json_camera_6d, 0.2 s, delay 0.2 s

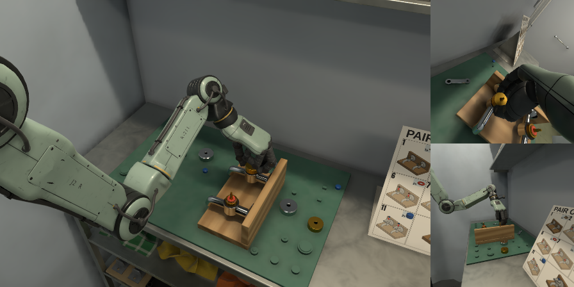R 104 56 1023, 3 73 68, 94 21 -27, 32, tips 20 30 149, 31 81 150, 7 82 149, -13 52 68. Base. Camera 841, -3 -75 -66
{"arm": {"position": [0.104, 0.056, 1.023], "rotation": [0.347, -0.643, 0.682, 0.937, 0.214, -0.275], "gripper": 0.032, "thumb": [0.020, 0.030, 0.149], "index": [0.031, 0.081, 0.150], "middle": [0.007, 0.082, 0.149], "ring": [-0.013, 0.052, 0.068]}, "base": [0.000, 0.000, 0.000]}

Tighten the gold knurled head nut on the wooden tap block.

{"arm": {"position": [0.103, 0.056, 1.022], "rotation": [0.610, -0.543, 0.576, 0.791, 0.386, -0.474], "gripper": 0.035, "thumb": [0.020, 0.029, 0.149], "index": [0.031, 0.082, 0.150], "middle": [0.007, 0.083, 0.149], "ring": [-0.013, 0.052, 0.068]}, "base": [0.000, 0.000, 0.000]}
